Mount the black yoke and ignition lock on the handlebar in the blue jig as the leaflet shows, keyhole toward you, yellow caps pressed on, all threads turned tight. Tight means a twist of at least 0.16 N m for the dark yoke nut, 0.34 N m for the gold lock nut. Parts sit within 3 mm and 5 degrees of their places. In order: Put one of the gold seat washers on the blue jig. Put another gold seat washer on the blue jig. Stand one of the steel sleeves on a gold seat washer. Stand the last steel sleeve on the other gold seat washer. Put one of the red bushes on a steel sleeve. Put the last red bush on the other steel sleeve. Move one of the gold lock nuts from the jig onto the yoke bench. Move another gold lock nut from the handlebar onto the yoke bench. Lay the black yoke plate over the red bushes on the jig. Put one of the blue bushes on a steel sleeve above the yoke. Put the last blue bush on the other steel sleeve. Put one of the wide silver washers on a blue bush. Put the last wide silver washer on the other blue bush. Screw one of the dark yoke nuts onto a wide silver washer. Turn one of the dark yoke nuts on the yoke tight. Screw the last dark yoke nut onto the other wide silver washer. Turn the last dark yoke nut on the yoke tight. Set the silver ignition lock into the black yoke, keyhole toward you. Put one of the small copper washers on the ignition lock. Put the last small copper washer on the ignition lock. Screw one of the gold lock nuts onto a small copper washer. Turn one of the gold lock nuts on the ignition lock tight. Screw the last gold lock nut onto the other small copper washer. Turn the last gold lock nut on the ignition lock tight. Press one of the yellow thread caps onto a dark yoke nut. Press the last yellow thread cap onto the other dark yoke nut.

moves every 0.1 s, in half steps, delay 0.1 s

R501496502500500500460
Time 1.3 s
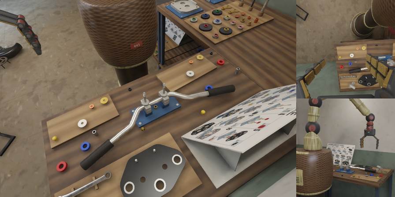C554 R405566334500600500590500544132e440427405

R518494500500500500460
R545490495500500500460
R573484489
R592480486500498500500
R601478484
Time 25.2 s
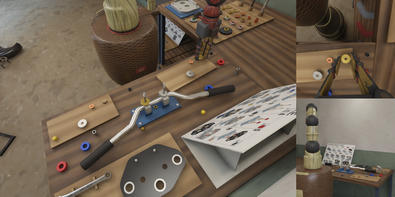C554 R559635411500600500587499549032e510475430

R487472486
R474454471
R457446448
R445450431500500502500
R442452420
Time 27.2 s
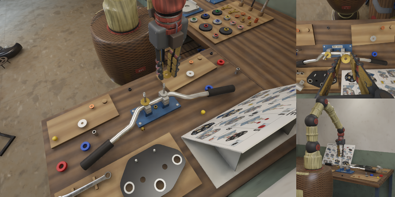C554 R510597345501600501587499549032e475462418

R498518501
hold
hold
hold
hold
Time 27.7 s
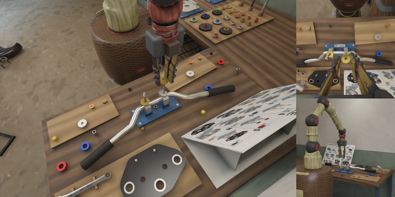C554 R509600343500600500587500549032e476463416

hold
hold
R498500501
R498504500
R498508500
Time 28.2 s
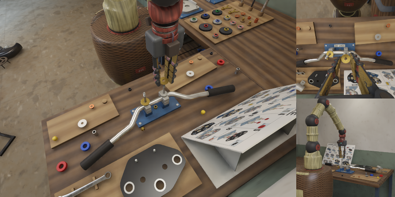C554 R509601343500600500587500549032e476463416

R500510500
R498510501
R497508503
R497508503
R498508501
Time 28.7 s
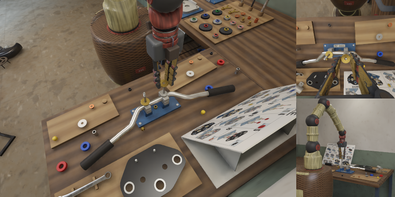C554 R509604343500600500587500549032e477464414

R498510501
R498510501
R498510501
R498508501
R498508501
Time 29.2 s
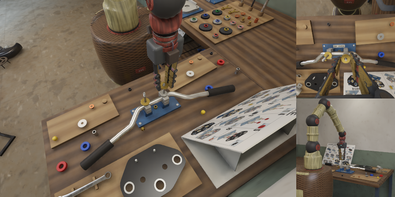C554 R509607343500600500587500549032e478465412

R496508501
R496510501
R498510501
R498510501
R498508501
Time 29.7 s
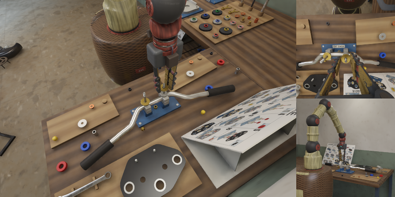C554 R509610343500600500587500549031e479466410

R498508501
R498508501
R498510501
R498508501
R498508501
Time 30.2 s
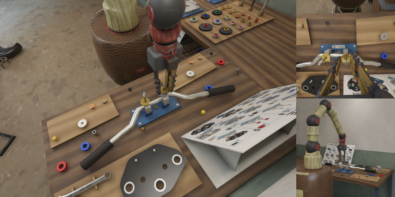C554 R509613343500600500587500549031e479468408

R496508501
R496510501
R498510501
R497508503
R498508501
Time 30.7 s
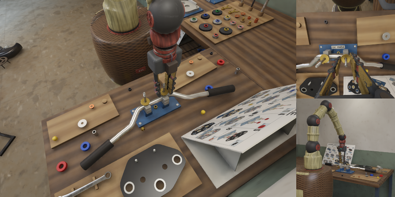C554 R509616343500600500587500549031e480469407

hold
R496502501
hold
hold
R497496503500500500510
R497496503500500500508
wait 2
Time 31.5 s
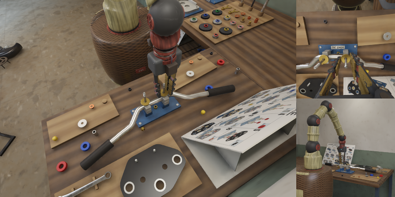C554 R509617343500600500587500549031e481469406

hold
hold
hold
hold
hold
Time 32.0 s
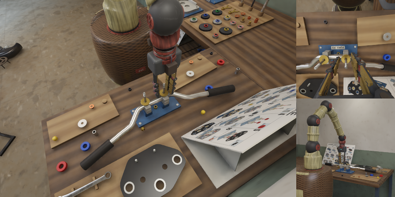C554 R509617343500600500587500549040e481470406

hold
R498496500
R498476500
R498448501
R488418497
R475404492
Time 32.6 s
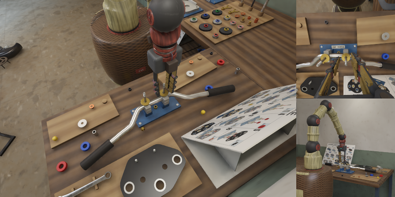C554 R509613343500600500587500549040e479468409

R452416478
R425444463502502500500
R405480452
R397504450
R397522452500502500500
